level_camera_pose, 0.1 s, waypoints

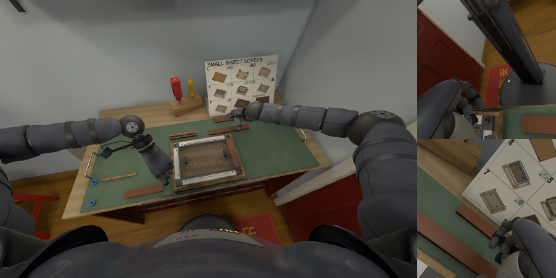R 139 575 492, 0 100 -1, -24 1 97, 25, tips 16 20 107, 17 75 108, 6 43 74, -10 40 66, -22 39 59. L -181 530 195, 1 100 0, -66 0 75, 24, tips 16 -19 106, 17 -74 108, 6 -43 74, -10 -40 66, -22 -39 60. Base. Head 0 55. Camera 1455, 0 82 57, 100 0 0
R535644373500600499476501597025t500500500i500500500m500500500r500500500l500500500 L455633299501600500434500575024t500500500i500500500m500500500r500500500l500500500 B500500500 E500500

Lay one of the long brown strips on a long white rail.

R533649376500600500480500598024m500500499r500500499 L438631291500600500451500587024 E499500
